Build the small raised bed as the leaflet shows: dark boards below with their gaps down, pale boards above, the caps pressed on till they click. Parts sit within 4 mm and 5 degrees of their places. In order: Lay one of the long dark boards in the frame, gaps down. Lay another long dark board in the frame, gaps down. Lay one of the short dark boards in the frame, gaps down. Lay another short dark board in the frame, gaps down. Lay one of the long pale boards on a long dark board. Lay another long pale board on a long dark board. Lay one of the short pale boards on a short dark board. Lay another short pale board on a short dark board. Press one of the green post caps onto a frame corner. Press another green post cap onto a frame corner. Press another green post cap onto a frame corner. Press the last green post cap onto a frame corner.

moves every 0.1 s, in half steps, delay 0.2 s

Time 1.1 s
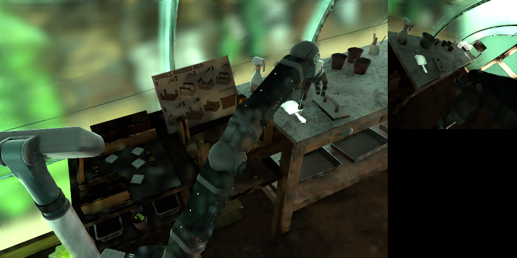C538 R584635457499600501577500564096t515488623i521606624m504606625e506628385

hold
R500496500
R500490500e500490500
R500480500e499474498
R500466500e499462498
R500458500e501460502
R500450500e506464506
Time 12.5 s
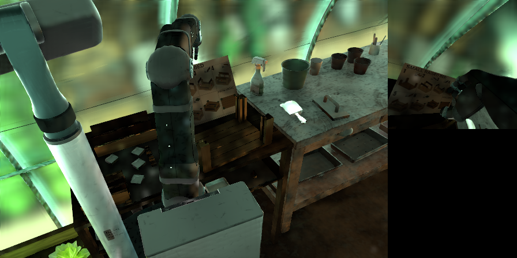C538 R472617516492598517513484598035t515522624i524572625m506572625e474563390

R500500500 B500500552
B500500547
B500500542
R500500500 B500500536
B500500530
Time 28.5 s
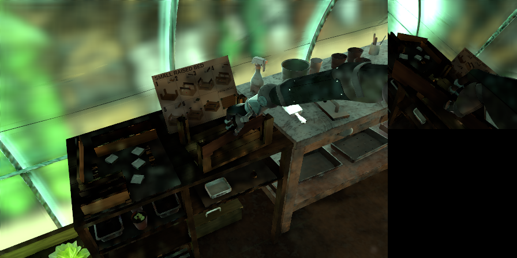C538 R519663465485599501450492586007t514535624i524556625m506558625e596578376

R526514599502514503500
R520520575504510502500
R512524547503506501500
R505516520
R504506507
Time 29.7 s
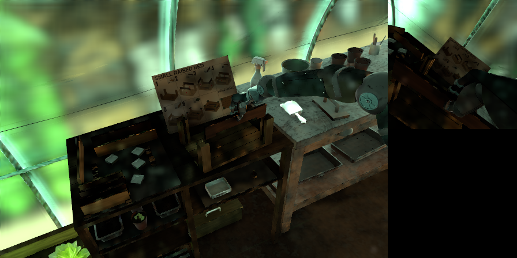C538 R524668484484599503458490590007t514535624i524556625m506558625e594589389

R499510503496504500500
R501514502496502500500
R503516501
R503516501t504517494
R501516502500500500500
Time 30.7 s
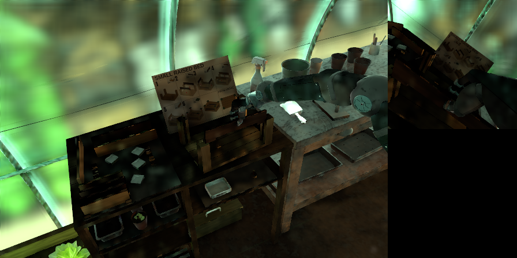C538 R524676485484599500461493592007t515535624i524556625m506558625e592593392

R502498499
hold
hold
R500500500
hold
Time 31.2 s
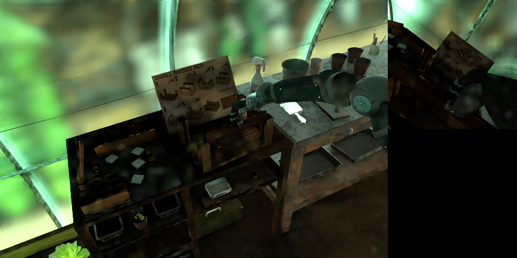C538 R524676485484599500461493592007t515535624i524556625m506558625e592593392

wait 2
R499512498503496498500
R498528497505492497500
R498542497507492496500
R498550497505492497500
R499560498503496498500t502517494m500495498
R500568500
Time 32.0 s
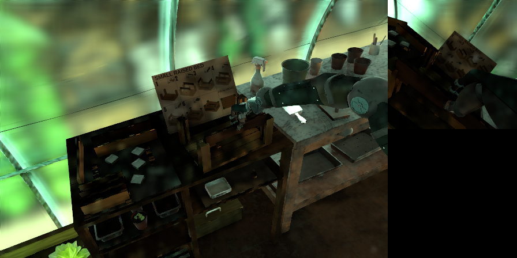C538 R524684484487599503455491589007t515535624i524557625m506557625e591595393

R500574500
R500570500
R499558498
R499542498
R499522498
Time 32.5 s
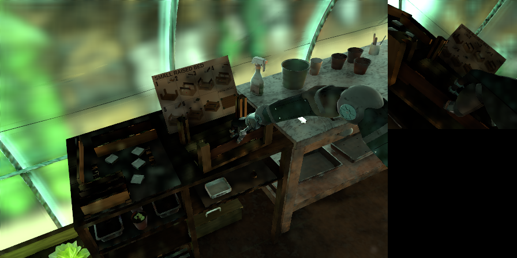C538 R524701485487599504455491589007t515535624i524557625m506557625e588604398

R500506500
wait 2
Rt501509497i499495498m500497499
Rt499500500i500499500m500499500
Rt500498500i500502500m500502500
Rt500496500i500504500m500504500
Rt500490500i501512500m500511500
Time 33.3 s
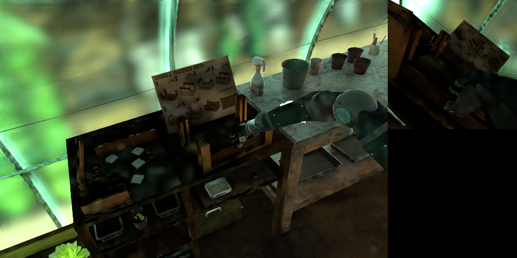C538 R524705484487599504455490589009t515534624i524558626m506558625e587605398

Rt500487500i500515500m500513500
Rt500491500i500510500
R500498500t500496500
hold
hold
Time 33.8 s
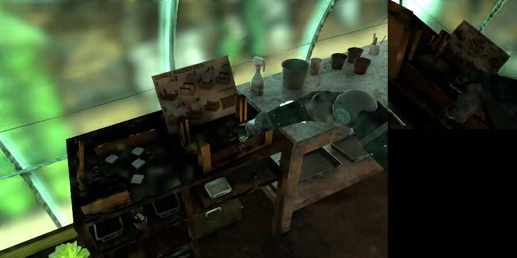C538 R524705484487599504455490589035t515521624i524572626m506571625e587605399

hold
hold
R500488500
R500468500
R500440500
R500414500
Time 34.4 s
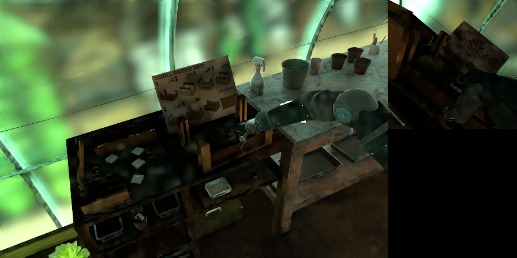C538 R524702484487599504455490589036t515521624i524572626m506572625e588604398

R500400500
R499396498
R484410508501504506500
R454432521503510517500
R442462528503510520500
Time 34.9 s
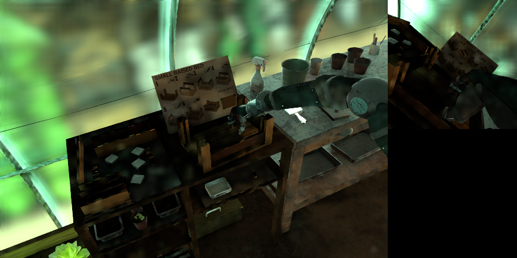C538 R522677485485599505456489589036t515521624i524572626m506572625e591593392

R449484524502510518500
R469494514501506513500
R487498506
hold
R500502500501500502500
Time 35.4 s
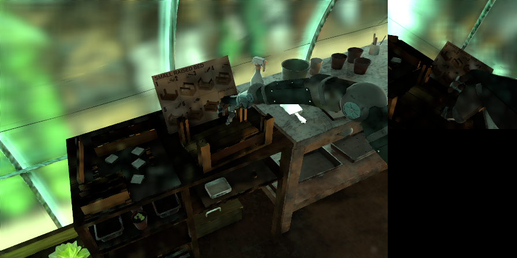C538 R511672490473596507464483592036t515521624i524572626m506572625e588598393

hold
hold
B502500500
B507500500
B515500500
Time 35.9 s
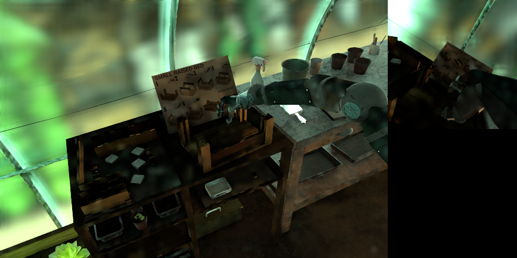C538 R511672490472596508464482592036t515521624i524572626m506572625e588598393

B524500500
B533500499
B540500499
B546500500
B552500500
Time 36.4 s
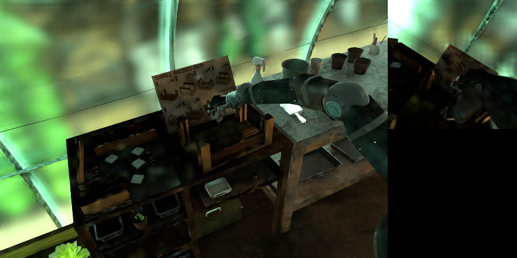C538 R495672495472596508464482592036t515521624i524572626m506572625e574598398

B558500500
B563500500
B567500500
B570500500
B572500501
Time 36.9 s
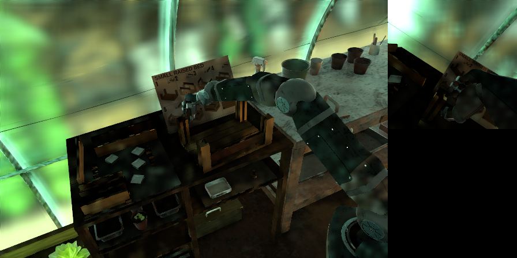C538 R464672504472596508464482592036t515521624i524572626m506572625e544598407

B572500501
B572500501
B571500500
B568500500
B565500501
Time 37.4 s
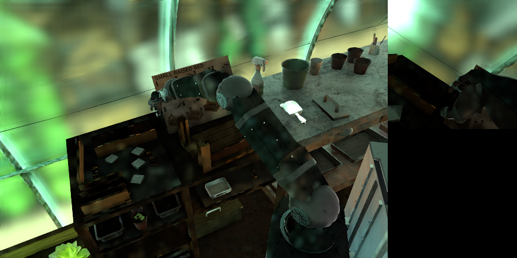C538 R430672514472596508464482591036t515521624i524572626m506572625e507598418

B561500501
B556500500
B551500500
B544500501
B537500501
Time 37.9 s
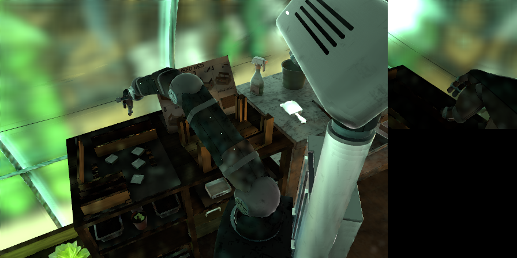C538 R400672524472596508464482591036t515521624i524572626m506572625e477598427

B529500500
R502498499 B521500500
B513500500
hold
hold
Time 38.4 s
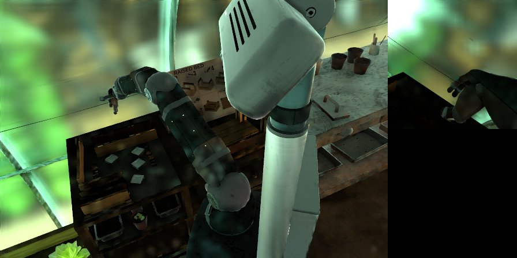C538 R386672528472596508464482591036t515521624i524572626m506572625e463598431

R502500499
R501514502
R501534502
R504556502
R505570504501500502500
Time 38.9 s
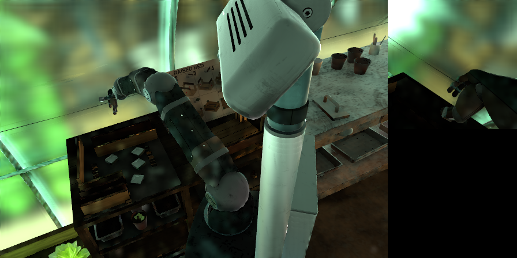C538 R386675528472596508464482591036t515521624i524572626m506572625e463599432

R505578504
R505576504
R504560502500500500500
R503540501
R500520500
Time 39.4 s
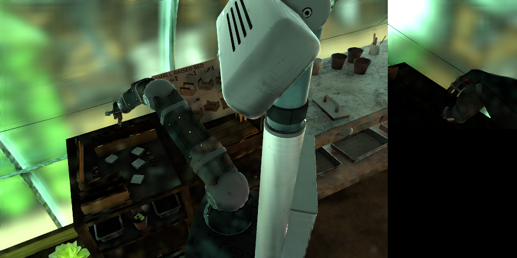C538 R387694529472596508464481591036t515521624i524572626m506572625e460607436

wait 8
R501500502
hold
hold
hold
R501514502t500507500i500494500m500496500
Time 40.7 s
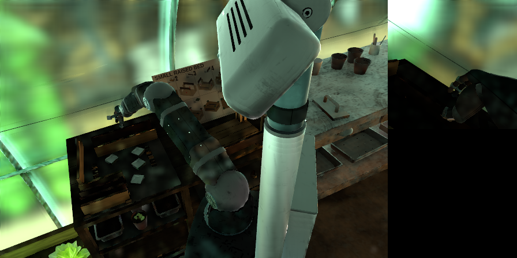C538 R387697529472596509464481591036t515521624i524572626m506572625e460609437

R501530502
R499536503i500494500m500496501
R498534501t500501500i500499500m500500501
R500528500t500505499i499497499m500498499
R502526499t500500499i500499500m500499500
